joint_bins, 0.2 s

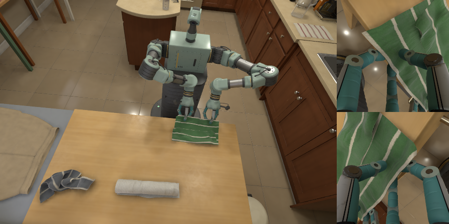R joints 111 5 -113 124 -143 93 96, 452 18 874, 55 0 -83, -83 0 -55, 21, tips 0 -20 146, 15 9 145, -15 9 145. L joints 113 42 -122 142 -153 88 82, 451 186 871, 55 0 -83, 83 0 55, 23, tips 0 20 146, 15 -12 145, -15 -12 146. Torso joints 257. Base. Camera 1111 -108 1848, -58 1 -82, -8 99 7

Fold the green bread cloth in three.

129 128 128 128 131 127 127 37 128 130 128 126 127 128 129 127 128 129 128 129 129 129 129 128 5 128 121 124 118 134 122 138 134 123 128 128 128 128
